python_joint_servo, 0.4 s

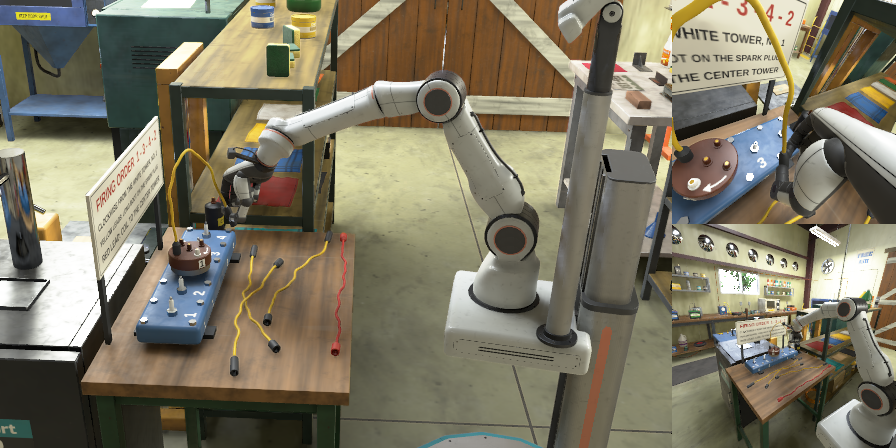R joints 3 26 90 -33 38 55, 783 -57 163, 15 24 -96, 68 -73 -7, 4, tips 25 48 154, 26 82 156, 9 64 89, -14 60 80, -31 60 72. Torso joints 529. Base. Camera 121 1640 1007, 20 -88 -43, -97 -23 2
arm.servo_j([0.061, 0.454, 1.562, -0.579, 0.663, 0.967])
arm.gripper.move(0.004)
arm.move_thumb(0.025, 0.048, 0.154)
arm.move_index(0.026, 0.082, 0.156)
arm.move_middle(0.009, 0.064, 0.089)
arm.move_ring(-0.014, 0.060, 0.080)
arm.move_little(-0.031, 0.060, 0.072)
torso.move(0.529)
base.move(0.000, 0.000, 0.000)

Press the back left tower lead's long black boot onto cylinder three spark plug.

arm.servo_j([0.131, 0.535, 1.477, -0.015, 0.434, 0.453])
arm.gripper.move(0.000)
arm.move_thumb(0.026, 0.065, 0.147)
arm.move_index(0.029, 0.065, 0.147)
arm.move_ring(-0.015, 0.060, 0.079)
arm.move_little(-0.031, 0.059, 0.073)
